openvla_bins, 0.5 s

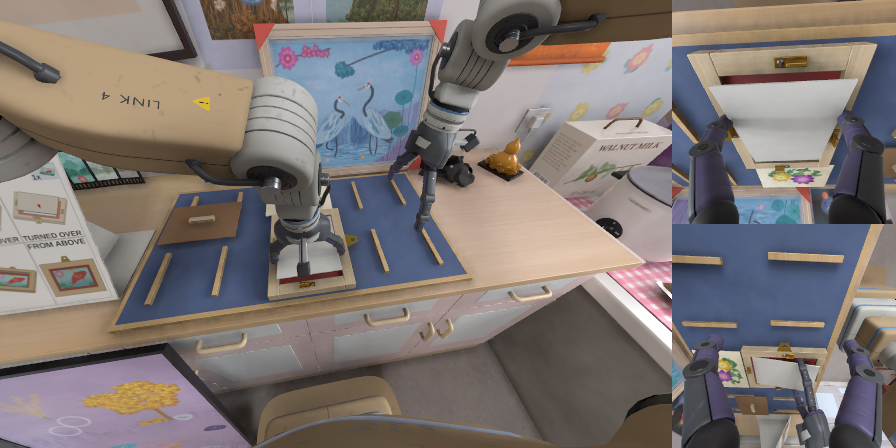R 138 -54 456, -17 69 71, 15 73 -67, 126, tips 0 -79 143, 0 79 144. L -57 65 471, -2 51 86, -99 12 -9, 122, tips 0 71 146, 0 -68 147. Base. Head -10 47. Camera 444, 0 -68 -73

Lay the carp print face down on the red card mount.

128 128 128 128 128 128 255 128 128 128 128 128 128 128 125 132 128 128 128 217 128 128 128 128 128 128 128 128 128 128 128
